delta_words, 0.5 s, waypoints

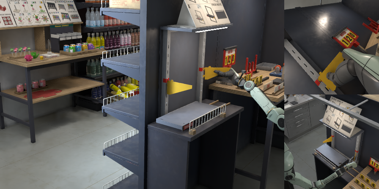R 511 515 2354, -97 -7 25, 26 -24 94, 0, tips 23 48 147, 25 63 149, 6 60 148, -16 57 144. Base. Camera 755, 0 28 96, 100 -1 0

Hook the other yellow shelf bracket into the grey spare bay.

R left 8 down 4 near 4 tipnear 1 cw 2 tipleft 2t500524490i501483493m500495497r500499500 B500500500
